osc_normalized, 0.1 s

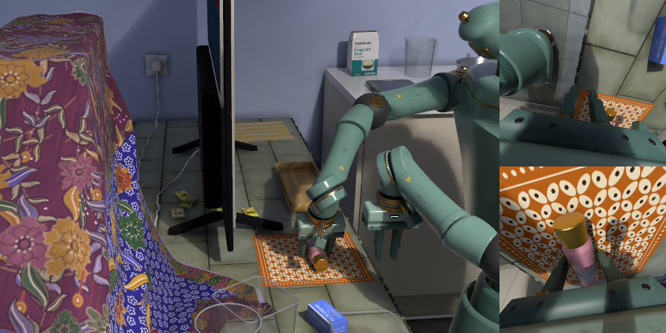R 565 -3 21, 0 -42 -91, 100 1 0, 56. L 448 178 103, 1 -10 -100, 100 0 1, 23. Base. Camera 864 1388 776, -9 -93 -35, -100 10 0

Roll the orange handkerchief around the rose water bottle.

[0.002, -0.025, 0.040, 0.028, -0.002, 0.000, -0.02, 0.000, 0.000, 0.000, 0.000, 0.000, 0.000, 0.58, 0.000, 0.000, 0.000]
